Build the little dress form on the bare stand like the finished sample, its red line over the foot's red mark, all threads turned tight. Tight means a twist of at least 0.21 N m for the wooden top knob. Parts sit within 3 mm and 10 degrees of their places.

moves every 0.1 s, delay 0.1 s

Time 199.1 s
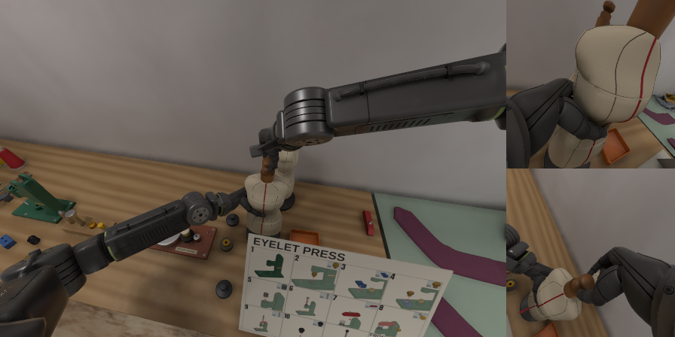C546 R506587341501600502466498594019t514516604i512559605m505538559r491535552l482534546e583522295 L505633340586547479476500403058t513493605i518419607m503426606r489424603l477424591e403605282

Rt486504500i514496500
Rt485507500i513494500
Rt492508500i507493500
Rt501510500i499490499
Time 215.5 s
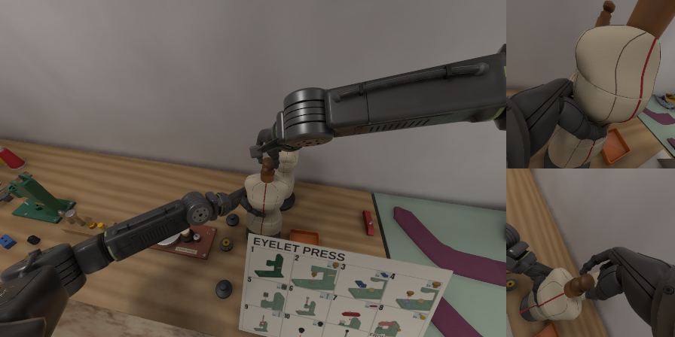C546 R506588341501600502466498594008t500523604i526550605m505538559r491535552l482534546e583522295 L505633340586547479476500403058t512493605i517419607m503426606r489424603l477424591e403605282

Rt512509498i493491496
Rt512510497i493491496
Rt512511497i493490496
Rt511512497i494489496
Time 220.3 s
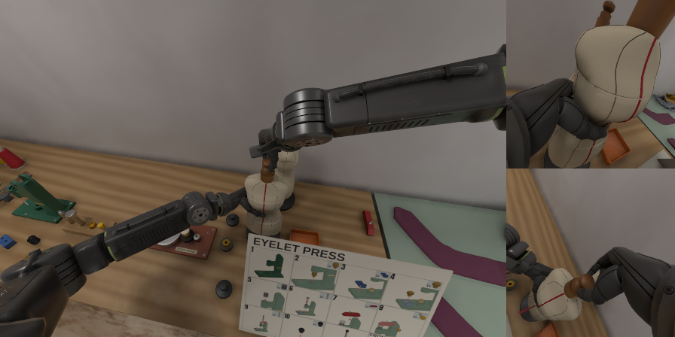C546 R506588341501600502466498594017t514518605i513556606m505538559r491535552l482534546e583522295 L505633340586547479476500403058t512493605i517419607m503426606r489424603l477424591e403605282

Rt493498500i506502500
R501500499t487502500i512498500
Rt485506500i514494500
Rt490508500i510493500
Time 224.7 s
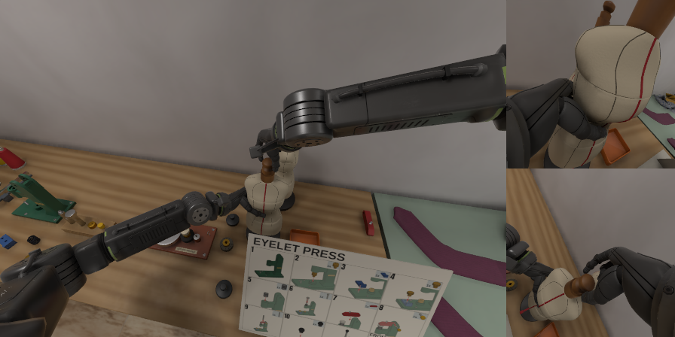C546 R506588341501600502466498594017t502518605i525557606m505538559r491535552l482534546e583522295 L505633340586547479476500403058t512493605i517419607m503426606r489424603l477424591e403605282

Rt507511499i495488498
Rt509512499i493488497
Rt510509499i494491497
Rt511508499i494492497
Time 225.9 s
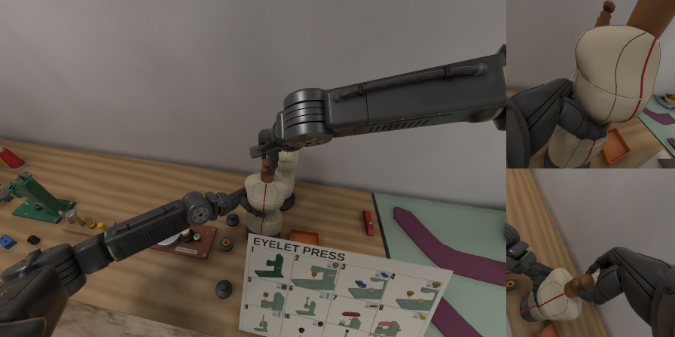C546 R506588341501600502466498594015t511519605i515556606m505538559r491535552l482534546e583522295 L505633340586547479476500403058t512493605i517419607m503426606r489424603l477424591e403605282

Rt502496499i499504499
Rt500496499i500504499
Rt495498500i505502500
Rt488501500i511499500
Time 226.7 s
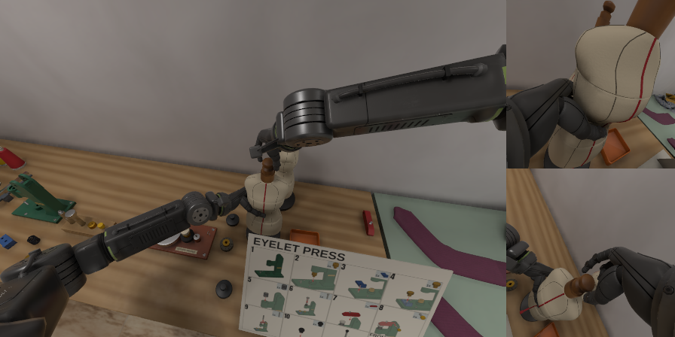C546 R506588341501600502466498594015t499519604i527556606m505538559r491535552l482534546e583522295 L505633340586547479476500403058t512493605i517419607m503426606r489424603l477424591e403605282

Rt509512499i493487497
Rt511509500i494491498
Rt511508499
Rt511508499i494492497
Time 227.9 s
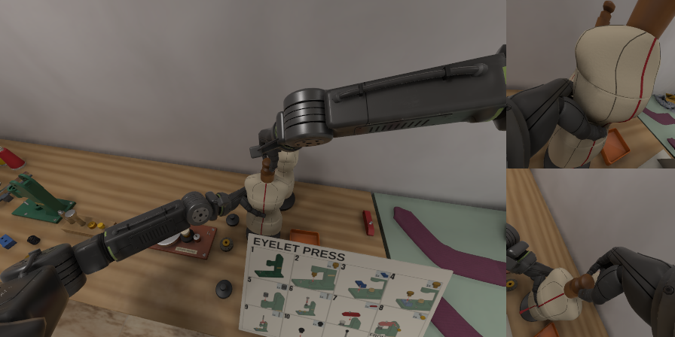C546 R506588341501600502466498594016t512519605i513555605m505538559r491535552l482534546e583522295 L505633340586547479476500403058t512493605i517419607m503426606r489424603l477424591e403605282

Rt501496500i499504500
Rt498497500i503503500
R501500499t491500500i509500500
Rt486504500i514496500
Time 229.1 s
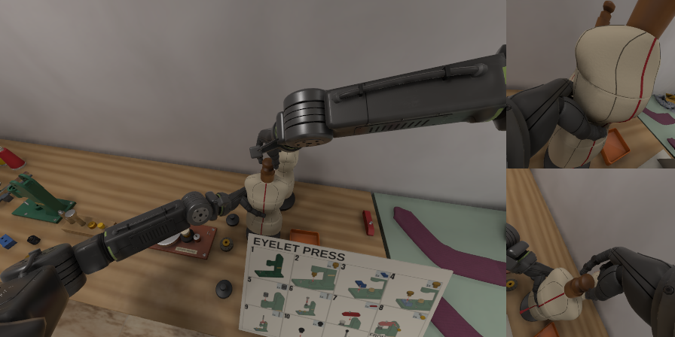C546 R506588341501600502466498594009t501523605i526550606m505538559r491535552l482534546e583522295 L505633340586547479476500403058t512493605i517419607m503426606r489424603l477424591e403605282

Rt512509498
Rt512510497i493491496
Rt512511497i493490496
Rt512512497
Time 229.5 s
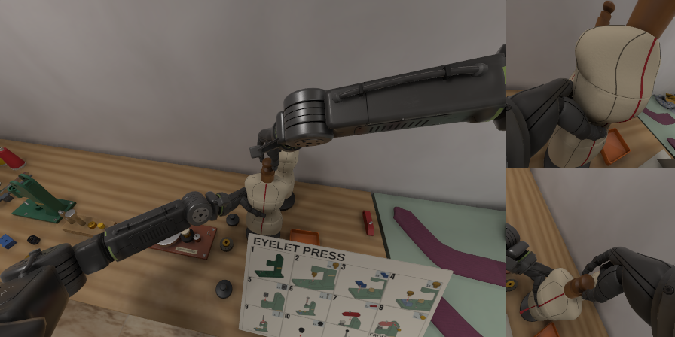C546 R506588341501600502466498594013t505520605i521553606m505538559r491535552l482534546e583522295 L505633340586547479476500403058t512493605i517419607m503426606r489424603l477424591e403605282

Ri496489496
Ri498488496
Rt503499499i497502499
Rt502496500i498504500
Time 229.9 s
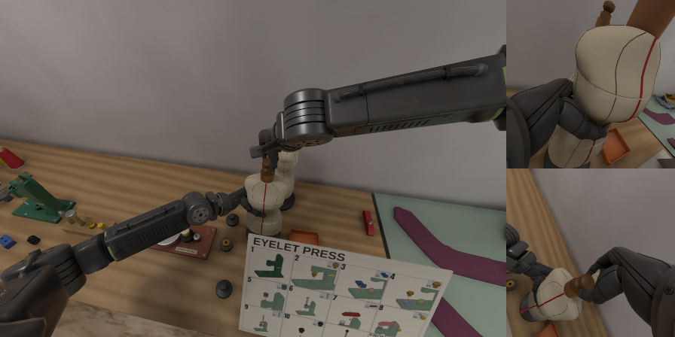C546 R506588341501600502466498594016t513519605i514556606m505538559r491535552l482534546e583522295 L505633340586547479476500403058t512493605i517419607m503426606r489424603l477424591e403605282

Rt500496500i501504500
Rt494498500i506502500
Rt487502500i512498500
Rt485506500i514494500
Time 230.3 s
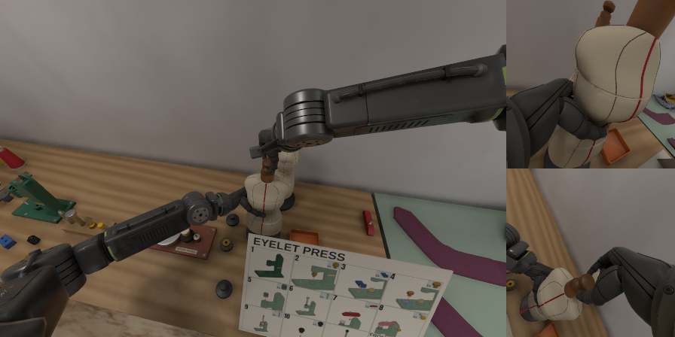C546 R506588341501600502466498594021t512515605i515560606m505538559r491535552l482534546e583522295 L505633340586547479476500403058t512493605i517419607m503426606r489424603l477424591e403605282

Rt490508500i510493500
Rt498509499i502492499
Rt506512499i496489498
Rt509512499i493488497
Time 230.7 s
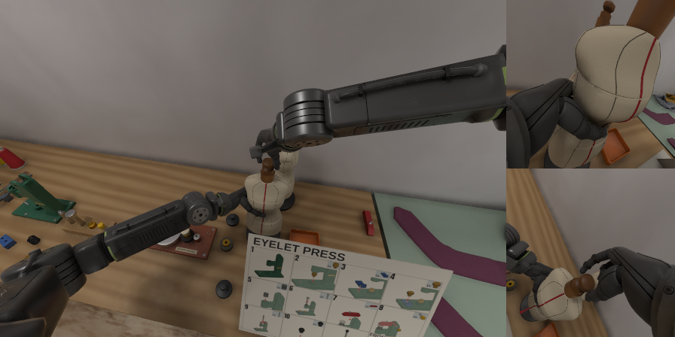C546 R506588341501600502466498594011t498522605i528552605m505538559r491535552l482534546e583522295 L505633340586547479476500403058t512493605i517419607m503426606r489424603l477424591e403605282

Rt510509499i494491497
Rt510508499i494491497
Rt511508499i494491497
Rt511509498i493491496
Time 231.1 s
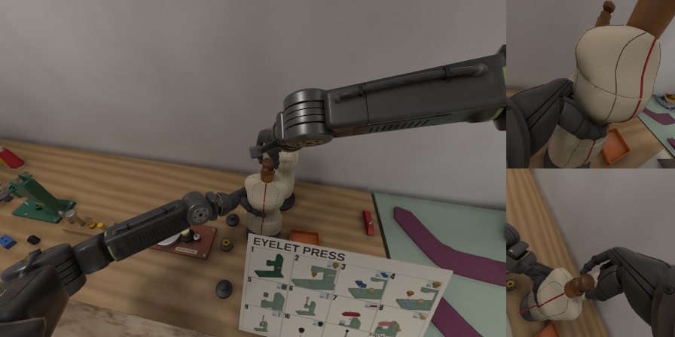C546 R506588341501600502466498594008t500523604i526551606m505538559r491535552l482534546e583522295 L505633340586547479476500403058t512493605i517419607m503426606r489424603l477424591e403605282

Rt512509498i492491496
Rt513510498i493491496
Rt513511497i494490496
Ri495489496
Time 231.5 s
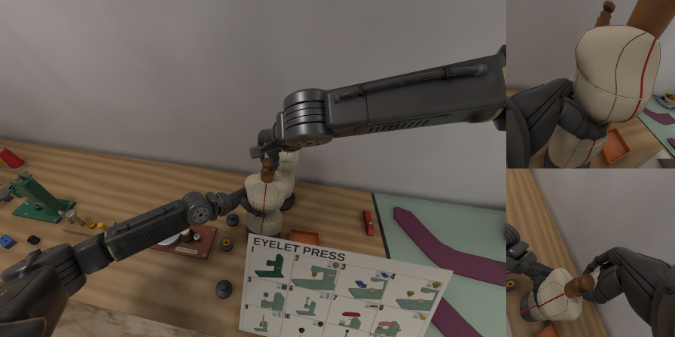C546 R506588341501600502466498594014t506520605i519555606m505538559r491535552l482534546e583522295 L505633340586547479476500403058t512493605i517419607m503426606r489424603l477424591e403605282

Rt510513497
Rt505500500i497501500
Rt504497500i499504500
Rt503496500
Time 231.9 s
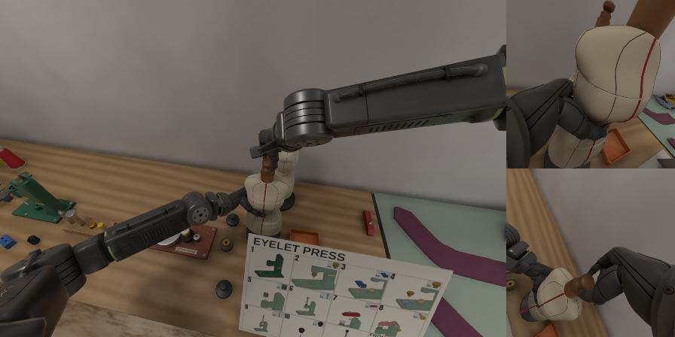C546 R506588341501600502466498594016t512518605i513556606m505538559r491535552l482534546e583522295 L505633340586547479476500403058t512493605i517419607m503426606r489424603l477424591e403605282

Rt497498500i504502500
Rt490500500i510499500
Rt485505500i514496500
Rt486507500i512494500
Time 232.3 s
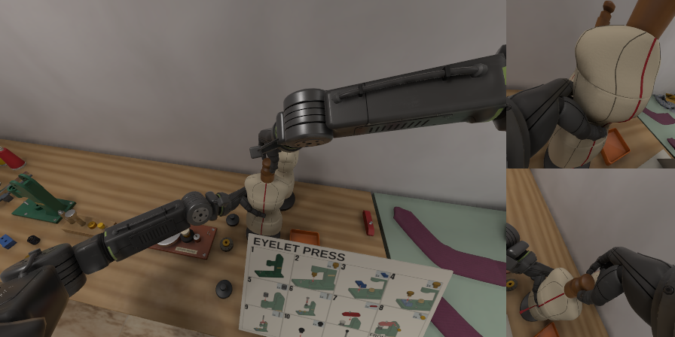C546 R506588341501600502466498594021t510515605i517559606m505538559r491535552l482534546e583522295 L505633340586547479476500403058t512493605i517419607m503426606r489424603l477424591e403605282

Rt494508499i505493499
Rt503511499i498490498
Rt509512499i494488497
Rt511509500i494490498
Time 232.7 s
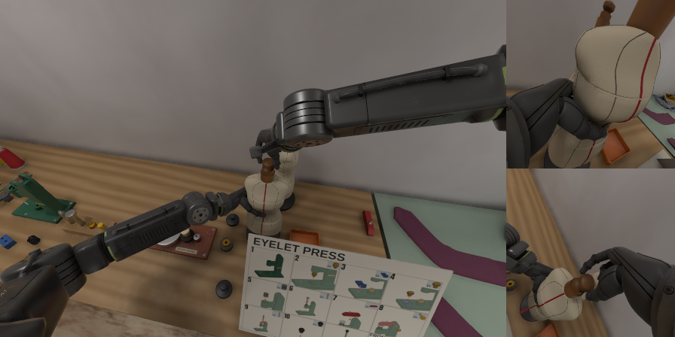C546 R506588341501600502466498594009t499523604i527551605m505538559r491535552l482534546e583522295 L505633340586547479476500403058t512493605i517419607m503426606r489424603l477424591e403605282

hold
Rt511508499i494491497
Rt511508498i493492496
Rt512509498i492492496
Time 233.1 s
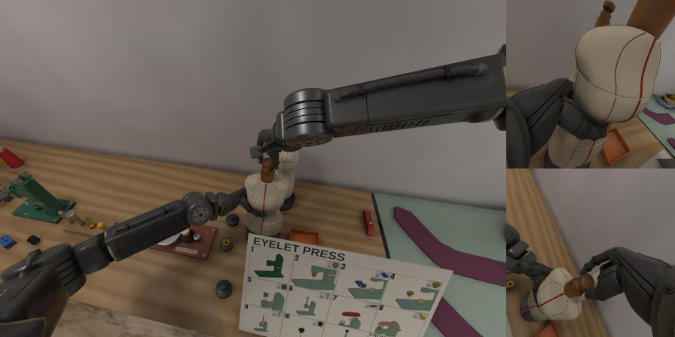C546 R506588341501600502466498594009t501523605i525550606m505538559r491535552l482534546e583522295 L505633340586547479476500403058t512493605i517419607m503426606r489424603l477424591e403605282

Rt513509498i492492496
Rt513511497i493491496
Rt512512497
Rt511513497i497488497
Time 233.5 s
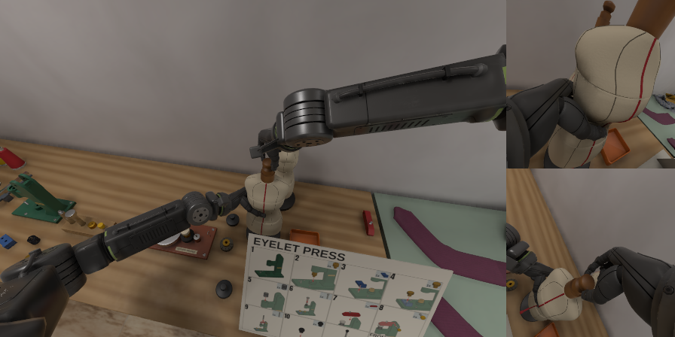C546 R506588341501600502466498594014t507519604i517555606m505538559r491535552l482534546e583522295 L505633340586547479476500403058t512493605i517419607m503426606r489424603l477424591e403605282

Rt506500500i496500500
Rt505498500i497503500
Rt505496500i498504500
Rt500497500i502503500
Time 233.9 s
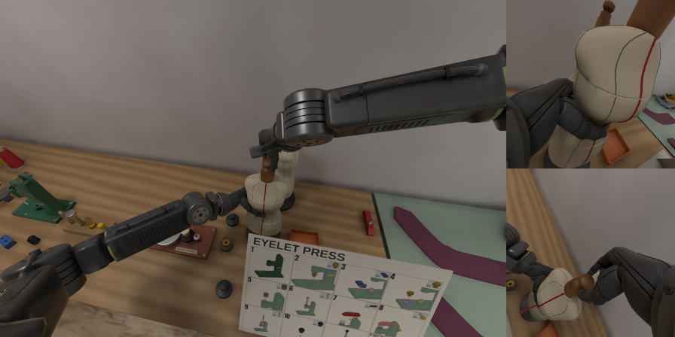C546 R506588341501600502466498594018t513517605i513558606m505538559r491535552l482534546e583522295 L505633340586547479476500403058t512493605i517419607m503426606r489424603l477424591e403605282

Rt493499500i508501500
Rt486503500i513497500
Rt485507500i514494500
Rt491508499i508493499
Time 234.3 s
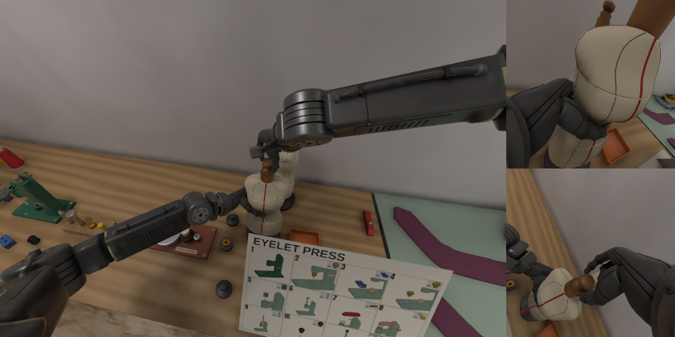C546 R506588341501600502466498594019t504516605i523558606m505538559r491535552l482534546e583522295 L505633340586547479476500403058t512493605i517419607m503426606r489424603l477424591e403605282

Rt500510499i501491498
Rt507512499i494488497
Rt509512499i493488497 Lt501472495i502505501
Rt510508500i494491498
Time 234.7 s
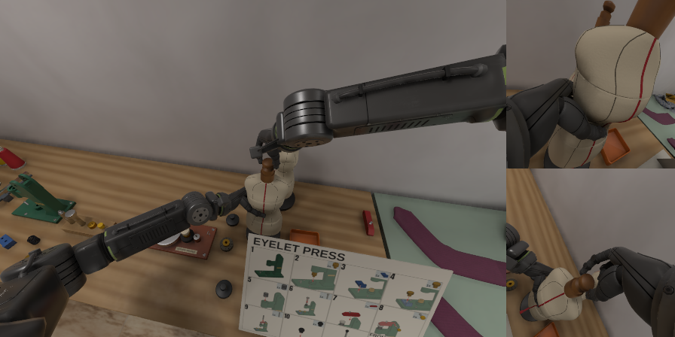C546 R506588341501600502466498594007t500524604i527550605m505538559r491535552l482534546e583522295 L505633340586547479476500403058t512493605i517419607m503426606r489424603l477424591e403605282

hold
Rt511508499i494492497
Rt511508499
Rt512508498i493492496
Rt512509498
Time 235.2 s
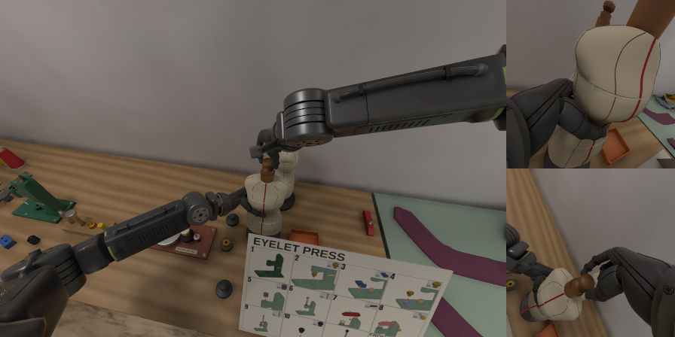C546 R506588341501600502466498594009t501523604i524551606m505538559r491535552l482534546e583522295 L505633340586547479476500403057t512493605i518421607m503426606r489424603l477424591e403605282

Rt513510498i494491496
Ri495491497
hold
Rt504498500i498503500
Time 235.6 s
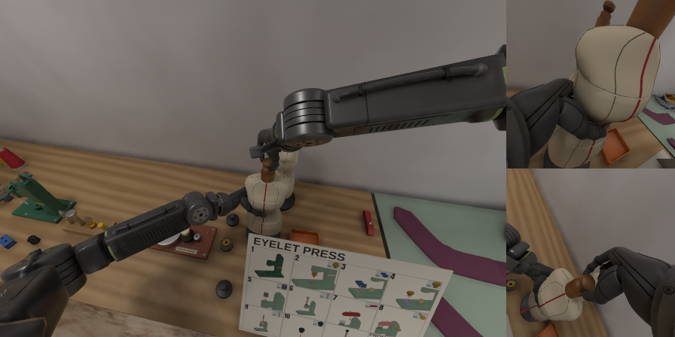C546 R506588341501600502466498594013t505520604i520553605m505538559r491535552l482534546e583522295 L506633340586547479476500403057t512493605i519420607m503426606r489424603l477424591e403605282

Rt502495500i499505500
Ri500505500
Rt497499500i504502500
Rt493502500i508498500 Lt503472496i500503501m500510499
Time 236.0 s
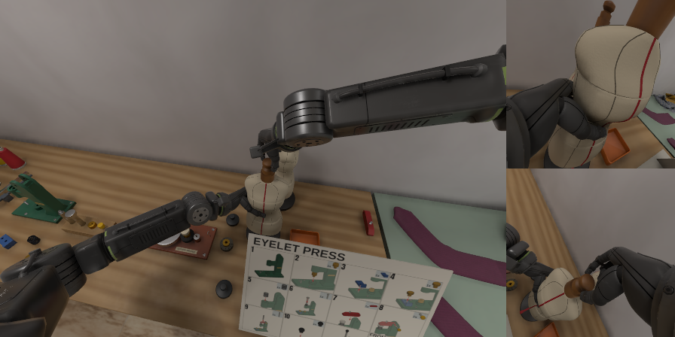C546 R506588341501600502466498594019t508516604i518558606m505538559r491535552l482534546e583522295 L505633340586547479476500403057t512493605i519420607m503426606r489424603l477424591e403605282

Rt490505500i509495500
Rt493506500i507494500
Rt498508500i501493499
Rt505510500i496490498
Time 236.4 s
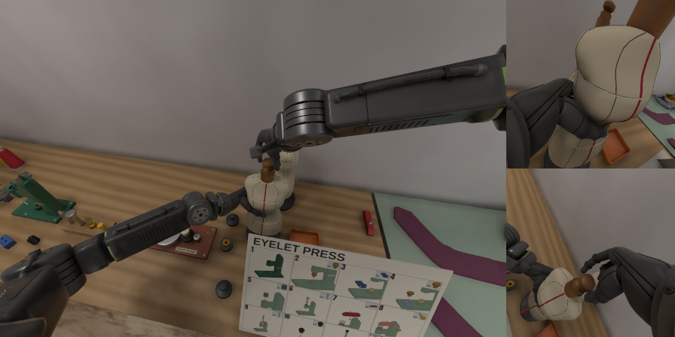C546 R506588341501600502466498594014t499520604i528555606m505538559r491535552l482534546e583522295 L505633340586547479476500403058t513493605i518418607m503426606r489424603l477424591e403605282

Rt509512499i493488497
Rt511509499
hold
hold
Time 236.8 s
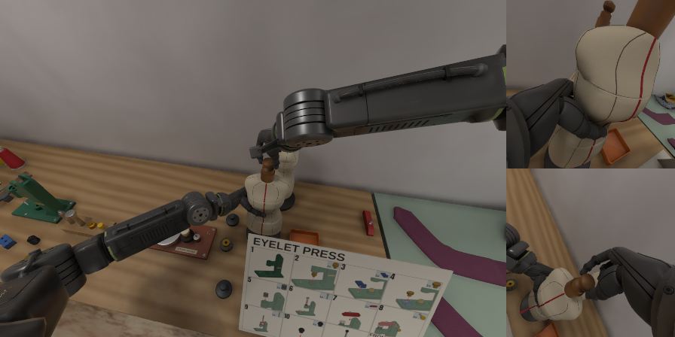C546 R506588341501600502466498594008t500524605i526550606m505538559r491535552l482534546e583522295 L505634340586547479476500403058t513493605i518418607m503426606r489424603l477424591e403605282

Ri495492497
Rt510509499i494492497
hold
hold
Rt511509499i495492497
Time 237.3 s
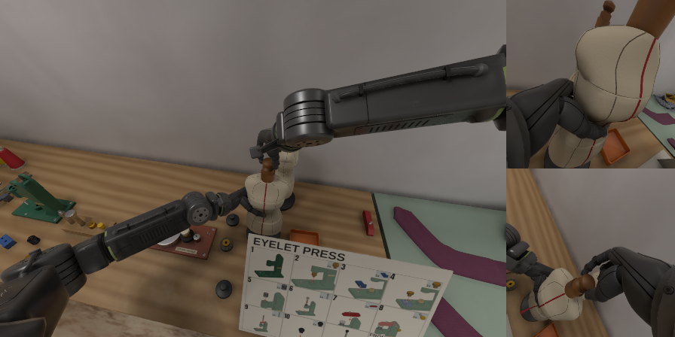C546 R506588341501600502466498594009t501523604i524551606m505538559r491535552l482534546e583522295 L505634340586547479476500403058t513493605i518418607m503426606r489424603l477424591e403605282

R501500499
Rt503499500i499502500
Rt501497500i502504500
Rt500496500i502505500
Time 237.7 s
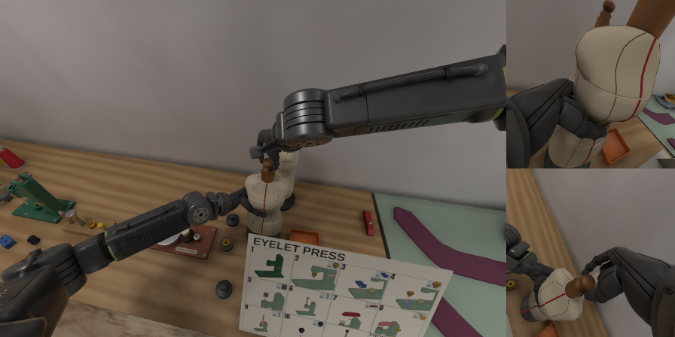C546 R506588341501600502466498594012t501521604i523553606m505538559r491535552l482534546e583522295 L506634340586547478476500403058t513493605i518418607m503426606r489424603l477424591e403605282

Rt499498500i503502499
Rt497500500i503500500
Rt496503500i504498500 Lt501472495i500505501r500504500
Rt496503500i503498500
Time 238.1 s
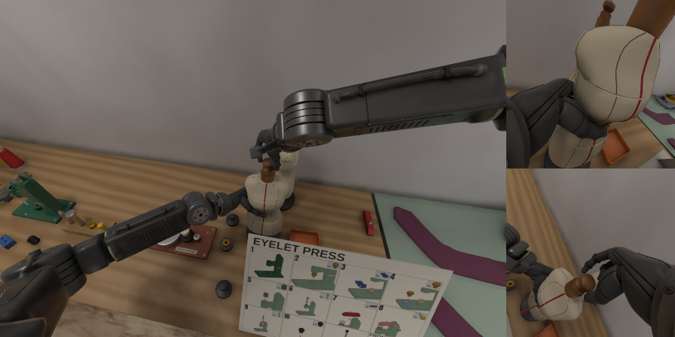C546 R506588341501600502466498594016t500519604i527556606m505538559r491535552l482534546e583522295 L505634340586547479476500403058t513493605i518418607m503426606r489424603l477424591e403605282

Rt499505500i500496499
Rt504508500i496492499
Rt509511499i494488497
Rt510512499i494489497
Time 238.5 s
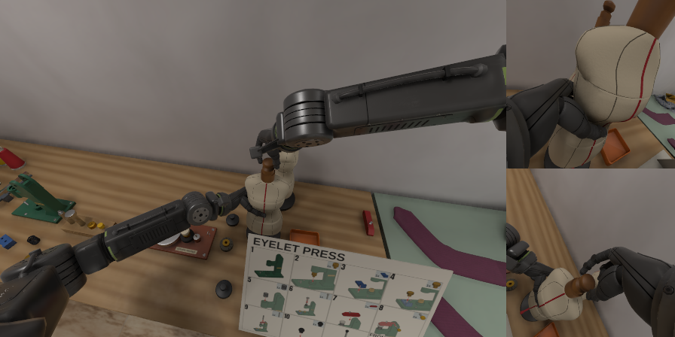C546 R506588341501600502466498594008t498524604i527550605m505538559r491535552l482534546e583522295 L505633340586547479476500403058t513493605i518418606m503426606r489424602l477424591e403605282

Rt511508500i495491498
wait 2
Ri494492497
hold
Rt510509499
hold
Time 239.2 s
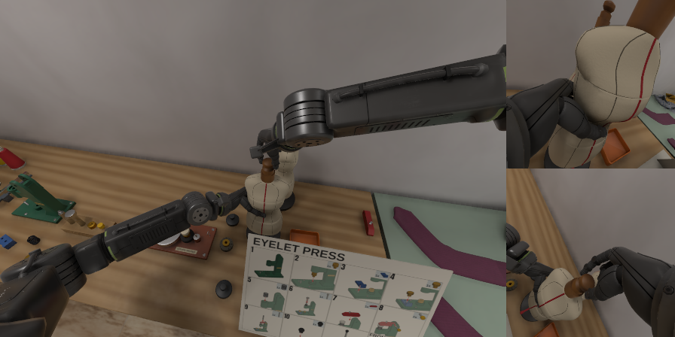C546 R506588341501600502466498594009t500523605i525550606m505538559r491535552l482534546e583522295 L505634340586547479476500403058t513493605i518418606m503426606r489424602l477424591e403605282

hold
Rt510509499
Rt505508499i497494497
Rt501501500i501501499
Rt498497500i503505500
Rt500496500i501505500
Rt505495500i497506500
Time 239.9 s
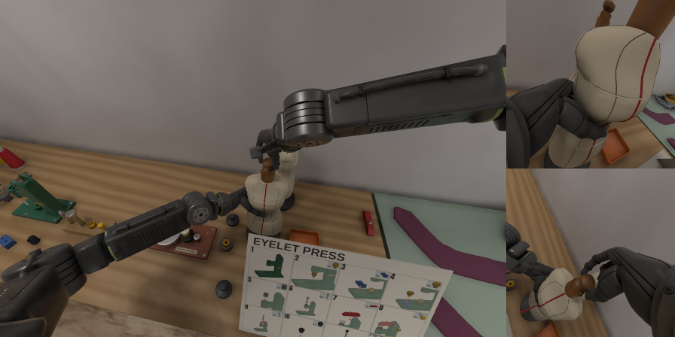C546 R506588341501600502466498594011t500522604i526553605m505538559r491535552l482534546e583522295 L505633340586547479476500403058t513493605i518418607m503426606r489424602l477424591e403605282

Rt509495500i491505500
Rt512496500i489504500
Rt499501500i501500500
Rt501501500i498502500m500499502r500500501l500500501
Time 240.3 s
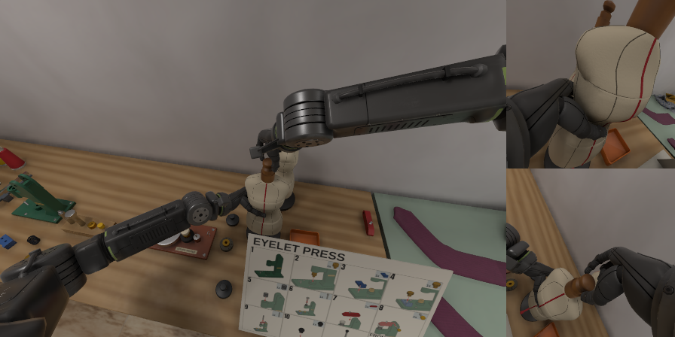C546 R506588341501600502466498594020t510516604i517560605m505538559r491535552l482534546e583522295 L505633340586547479476500403058t513493605i518418607m503426606r489424602l477424591e403605282

Rt503501500i495503500m500499504r500500502l501499502
Rl501499502
Rt504499500i497503500
Rt502493501i500508501m499501510
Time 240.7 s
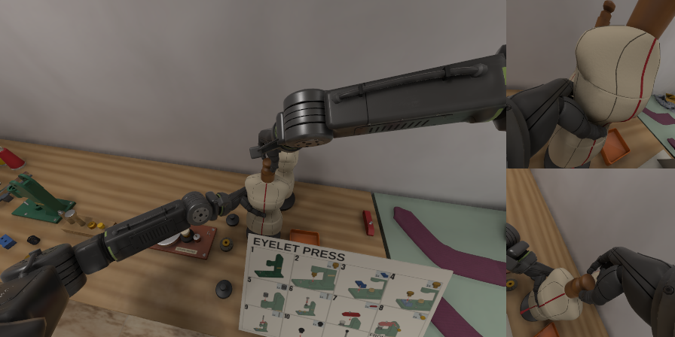C546 R506588341501600502466498594020t511517604i513562605m505536562r491535554l482533548e583522295 L505633340586547479476500403058t513493605i518418607m503426606r489424602l477424591e403605282

Rt501484501i503514501m499510527l500500501
Rt500478499i504522499m499533539r500499501
Rt500482499i504516499m500550532l500500501
Rt500487498i504511498m501537517
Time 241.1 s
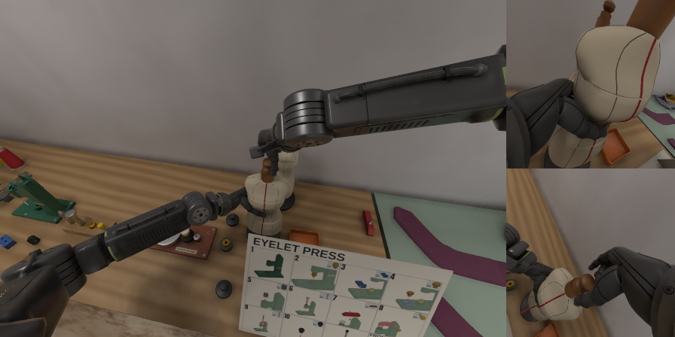C546 R506588341501600502466498594046t513503605i516577606m504546589r491535554l482533549e583522295 L505633340586547479476500403058t513493605i518418607m503426606r489424602l477424591e403605282

Ri503505498m501528505r500499501
Rt500497499m501512499
Ri501503499m500507499
R501498498499500500500t500506501i500496500m500493500
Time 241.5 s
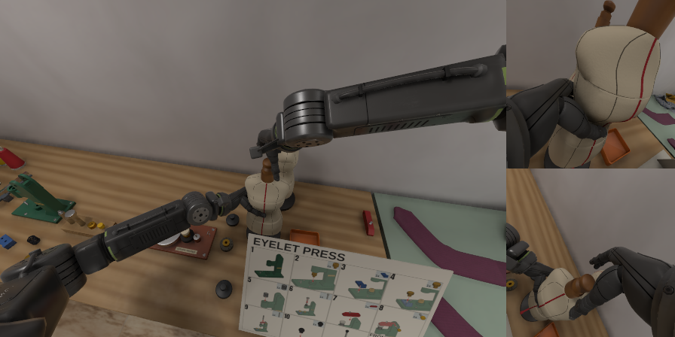C546 R506588341501600502466498594081t512490603i519586605m505586605r491534555l482533550e583522295 L505633340586547479476500403058t513493605i518418607m503426606r489424602l477424591e403605282

R501497497498500501500t500512501i500490500m500488500
R501497497498492501500t500515501i500490500m500488500
R501497498498478501500t500512500m500489500
R501499498499465500500t500511500i501493499m500488500e518511495
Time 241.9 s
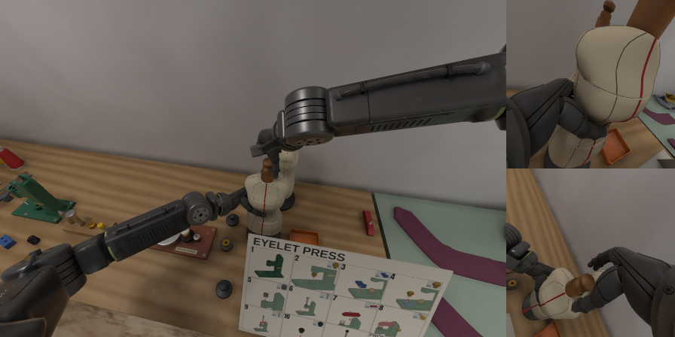C546 R506588340500600500465500594064t513501605i519576606m505578605r491533555l482533550e583522295 L505633340586547479476500403058t513493605i518418607m503426606r489424602l477424591e403605282

R501499499500458500500t500506500i500491500m500495500
R501499499500456501500t500505500i500496500m500495500
R500498500501455501500t500499500m500499500
R500499500501454501500t500505500i500499500m500496500
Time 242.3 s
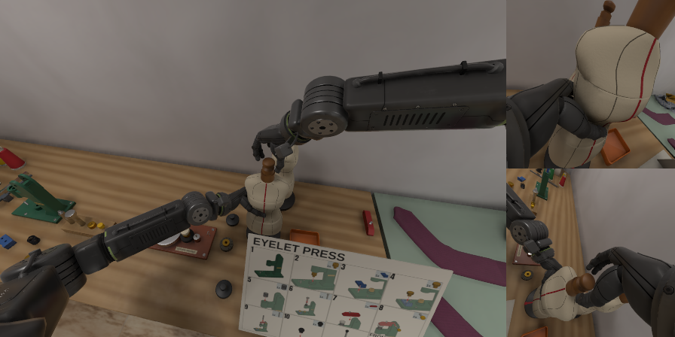C546 R506587340501600499429501571046t513511605i520568606m505569605r491533555l482533550e589526294 L505633340586547479476500403058t513493605i518418607m503426606r489424602l477424591e403605282

R500499499501454501500t500501500i500498500m500499500
R501500499500454501500t500505499m500497499
R501500499500454501500t500499500i500498500m500501500e489531515
R500500498500453501500t500499500
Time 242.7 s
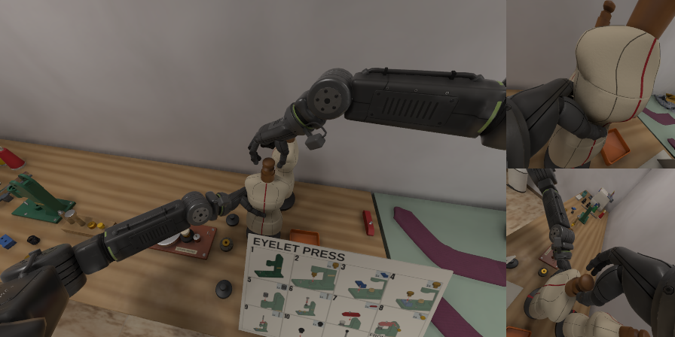C546 R506587340501600499404501527041t513513604i520568606m505565605r492533555l482533550e591538296 L505633340586547479476500403058t513493605i518418607m503426606r489424602l477424591e403605282

R499499498500453501500
R499499498500453501500e471515517
R500499498500454501500e465501517
R500499499500462501500
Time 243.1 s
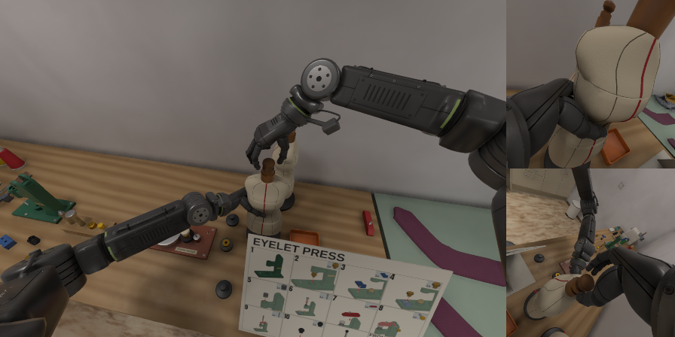C546 R506588340500600499403500474041t513513604i520566606m505567605r492533555l482533550e584546302 L505634340586547479476500403058t513493605i518418607m503426606r489424602l477424591e403605282

R500499499501476500500e479495508
hold
hold
R501500498500499500500
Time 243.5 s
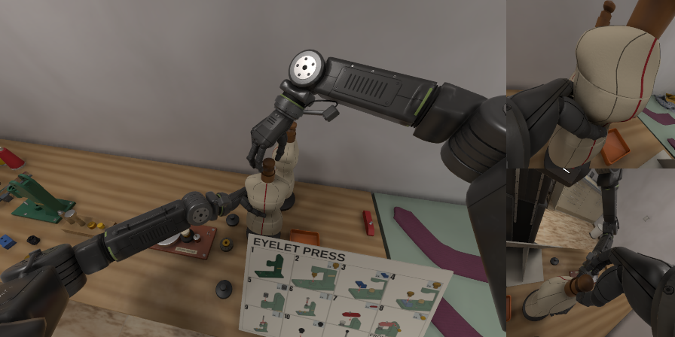C546 R506587340500600499417500444042t513513604i520566606m505567605r492533555l482533550e577544305 L505634340586547479476500403058t513493605i518418607m503426606r489424602l477424591e403605282

hold
Lt500472495
R500499499t500503500i500497500m500497500
Rt500505500i500495500m500495500
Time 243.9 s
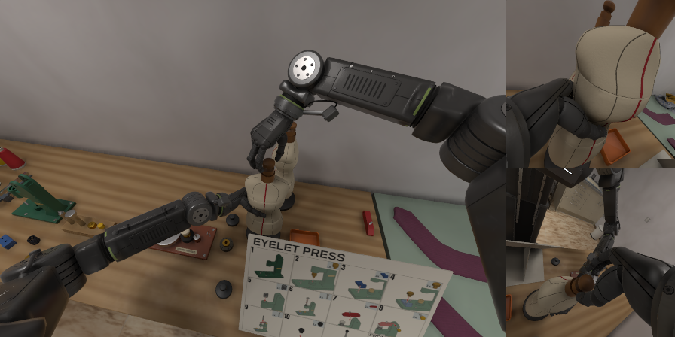C546 R506588340500600499418500443041t513513604i520566606m505567605r492533555l482533550e577545305 L505634340586547479476500403058t513493605i518418607m503426606r489424602l477424591e403605282

Ri500494500m500495500
Rt500504500i500494500m500495500
Rt500504500i500494500m500495500
Rt500504500i500494500m500495500
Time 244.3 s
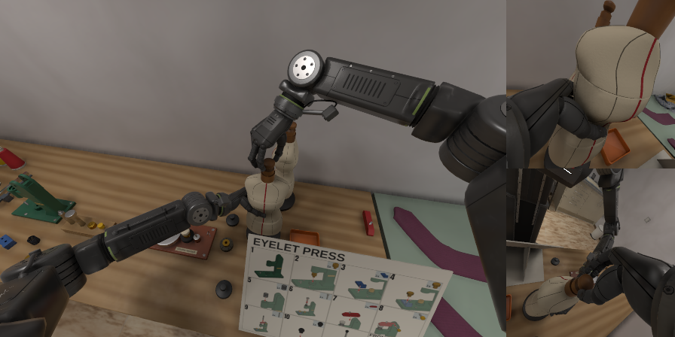C546 R506587340500600499418500443030t513518605i520559606m505560605r492533555l482533550e577544305 L505634340586547479476500403058t512493605i518418607m503426606r489424602l477424591e403605282

Rt500501500i500494500m500495500
Rt500499500m500495500
Ri500499500m500494500
Rt501515496i499492497m500495497r500501499
Rt503529490i498486494m500489494r500500498l500500498
Rt504538483i497481492m499484491r500500497l501500498
